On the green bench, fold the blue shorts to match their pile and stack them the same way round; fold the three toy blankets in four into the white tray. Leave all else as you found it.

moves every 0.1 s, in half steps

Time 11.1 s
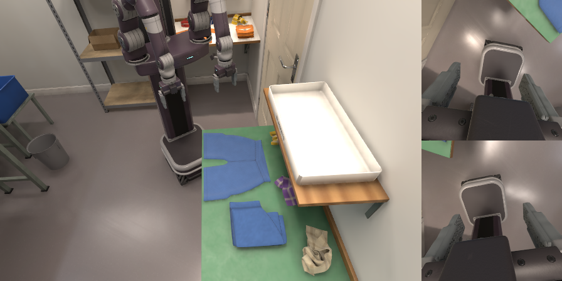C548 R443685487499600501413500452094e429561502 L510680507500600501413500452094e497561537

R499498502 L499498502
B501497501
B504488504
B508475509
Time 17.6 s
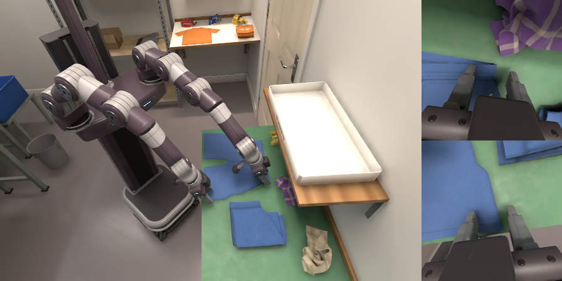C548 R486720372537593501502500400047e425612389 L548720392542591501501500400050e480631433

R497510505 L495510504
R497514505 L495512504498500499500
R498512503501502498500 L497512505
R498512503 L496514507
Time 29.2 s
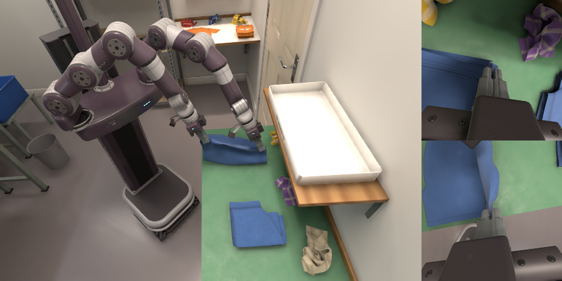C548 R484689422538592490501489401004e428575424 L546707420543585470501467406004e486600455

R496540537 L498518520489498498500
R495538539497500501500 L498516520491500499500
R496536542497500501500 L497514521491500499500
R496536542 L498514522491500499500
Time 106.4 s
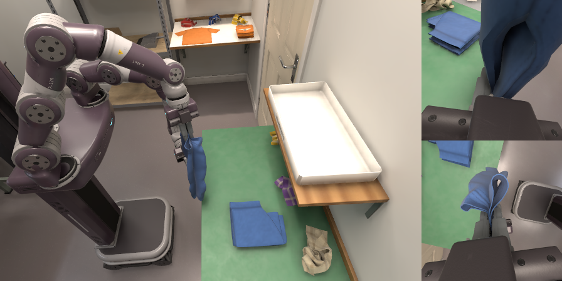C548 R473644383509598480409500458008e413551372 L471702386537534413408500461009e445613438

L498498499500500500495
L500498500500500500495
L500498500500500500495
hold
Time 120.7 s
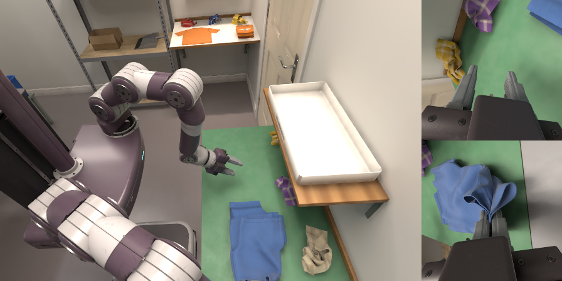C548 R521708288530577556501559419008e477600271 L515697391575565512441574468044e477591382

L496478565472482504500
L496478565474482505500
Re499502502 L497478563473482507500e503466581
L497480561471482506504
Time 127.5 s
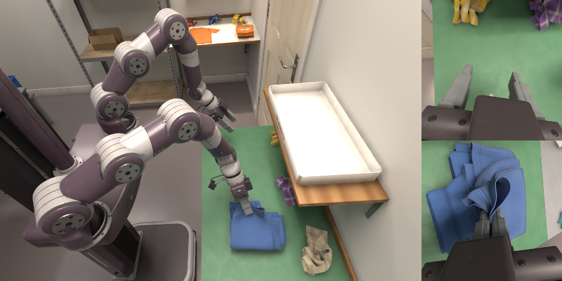C548 R522704344532581450501447415008e475597354 L515686439562577485476500403058e465573440

hold
R497504505487500499500 L503498511500498500500
R496510511475500499500 L507500523500494500500
R495514516469500501500 L509502531500492500500
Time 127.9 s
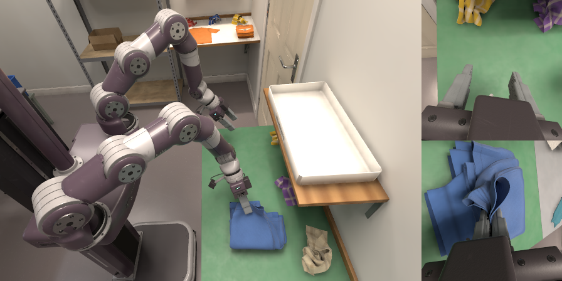C548 R522706346532575441501438422008e474602357 L516686442563577486478500402058e465574441

R495514516469500501500 L509502531500492500500
R495514513470500499500 L509502531500492500500
R495512513469500498500 L510500529501490498500
R496512514469500498500 L510500529501492498500
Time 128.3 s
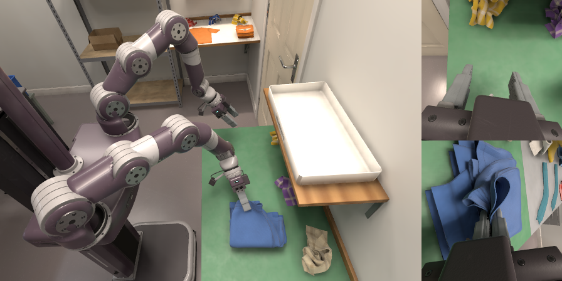C548 R521709349532560426501422437008e471617363 L518687449564576490484500401058e465575444

R494512515472500500500 L509502528500492500500
R495506509482498499500 L503500518
hold
L498496499
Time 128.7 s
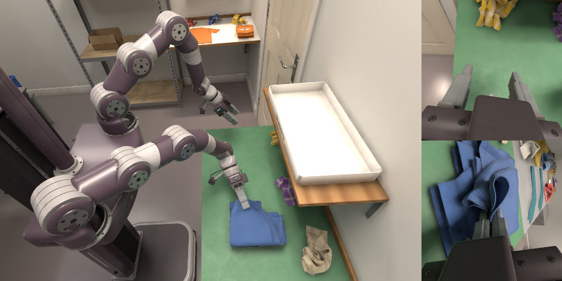C548 R521710351532551421501416446008e468629365 L519687453564577491487500401058e465577445

hold
hold
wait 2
R498498499498502499507 L503498511500496500500
R497498501496502500516 L507500523500494500500
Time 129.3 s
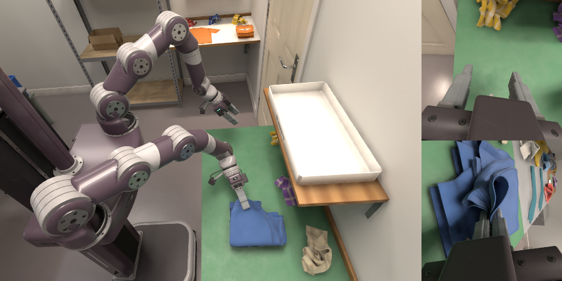C548 R521710351532551420501416446015e468630365 L520687454564577492488500401058e465577445

R497498510493500500500 L510502529500492500500
R493498519493498500503 L509502528501492498500
R487498534 L503500518
R481496547498500499503
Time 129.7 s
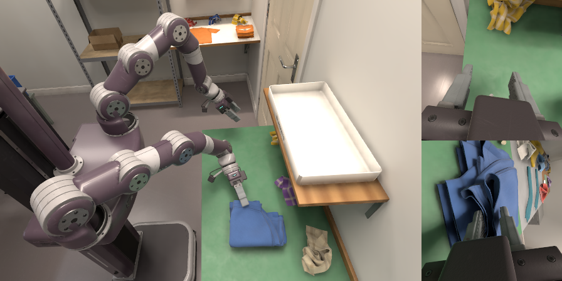C548 R520710354532548418501414450027e465637366 L522688459564576495492500400058e465579447

R479492559504498498500
R478488564509492496506
R481474563517488491500
R483462555525486489504
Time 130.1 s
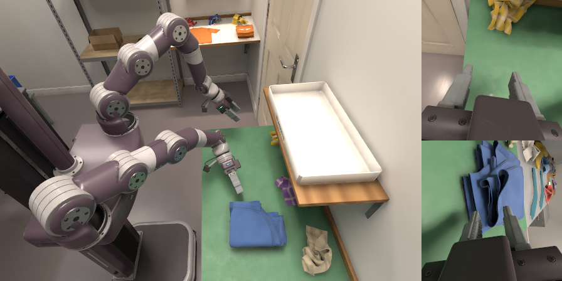C548 R516708369538551423501417445036e460636371 L522688459564576495493500400058e465579447

R491458534529488490500
R500460512531490491504
R506464501533492492500
R507466500533492492504
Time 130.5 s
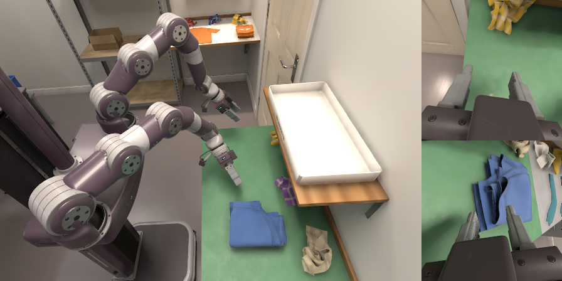C548 R516700374548563439500431428044e460611374 L522688459564576495493500400058e465579447

R507468500530492492500
R507470500530492492503
R509472501531492491500
R509474501531492491500
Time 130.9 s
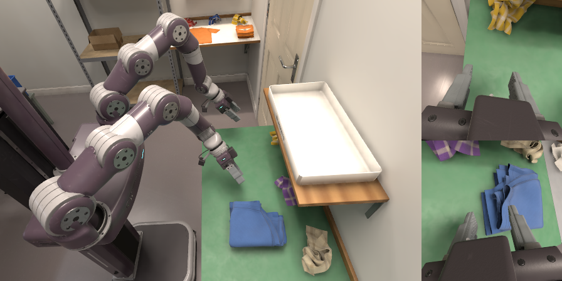C548 R517695374554571455501446416051e461595370 L522688459564576495493500400058e465579447

R508476498532492493500
R509478496532492493505
R510480494532494493500
R510480494533494492500
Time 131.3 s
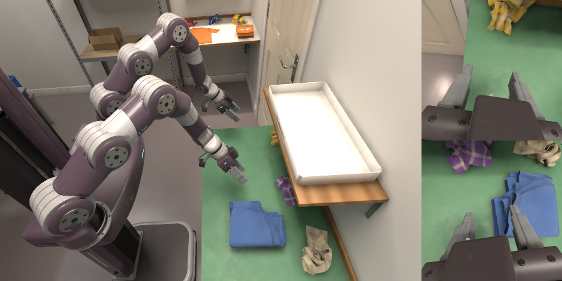C548 R520690374561576478504469405056e462585363 L522688459564576495493500400058e465579447

R510480492532492493500
R509482489532492493504
R509482489532492493500
R509486489530492492500
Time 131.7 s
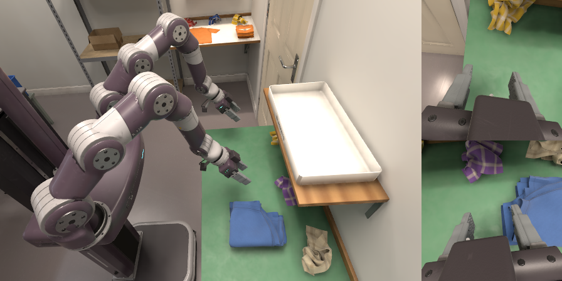C548 R522687372565576498508491401060e463579355 L522688459564576495493500400058e465579447

R504492493519494495500
R501496498508498498500
hold
hold
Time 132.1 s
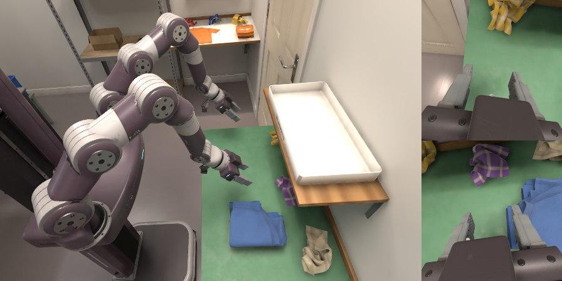C548 R523686372567574507510500401060e464578352 L522688459564576495493500400058e465579447

hold
hold
L499496495
hold
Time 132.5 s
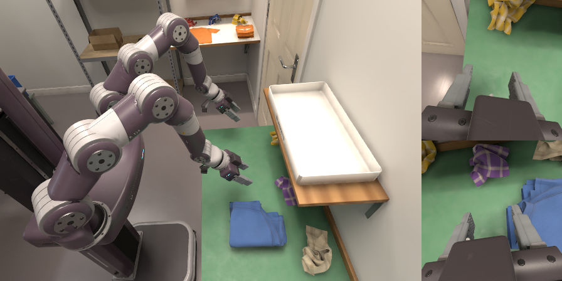C548 R523686372567574506510500401060e464578352 L522688459564576495493500400058e465579447

L499496497
hold
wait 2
B501504500
B505514500
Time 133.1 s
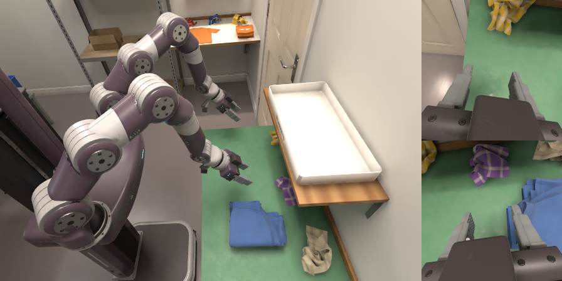C548 R523686372567574507510500401060e464578353 L522688459565576495493500400058e465578448

B510529499
B515543499
L502504508499500502500 B519552499
B520555499
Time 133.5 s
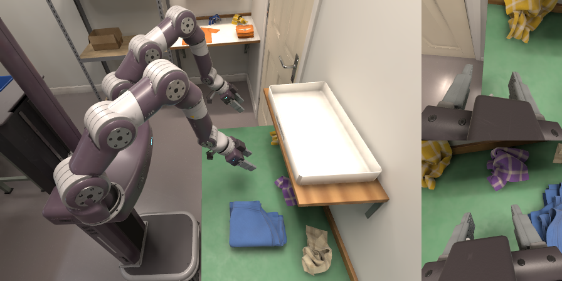C548 R530686391567574506510499401060e470578369 L529688478564577495493500400058e471579463

B518552499
B515543499
B511530499
B505515500
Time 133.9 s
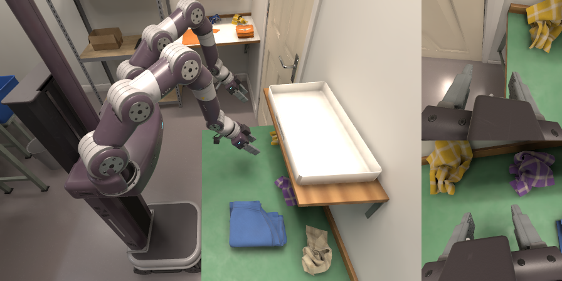C548 R535686407567574506510499400060e476578387 L535688494564577495492500400058e477578481

hold
hold
hold
hold
